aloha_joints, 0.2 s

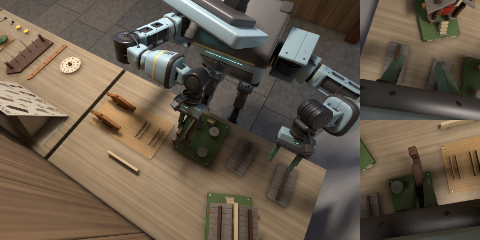R joints 135 16 -89 107 -102 92 92, 503 -13 200, 49 -2 -87, -3 -100 1, 13. L joints 103 79 -51 131 -102 89 50, 461 361 206, 55 0 -84, 0 -100 0, 60. Torso joints 391. Base. Camera 798 188 969, -37 -26 -89, -49 87 -5
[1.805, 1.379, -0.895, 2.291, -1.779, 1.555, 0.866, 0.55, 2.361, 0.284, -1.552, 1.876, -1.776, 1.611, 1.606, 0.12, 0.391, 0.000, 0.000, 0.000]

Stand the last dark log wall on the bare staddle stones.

[1.797, 1.381, -0.900, 2.292, -1.784, 1.547, 0.867, 0.55, 2.368, 0.151, -1.549, 1.809, -1.766, 1.621, 1.676, 0.06, 0.393, 0.000, 0.000, 0.000]
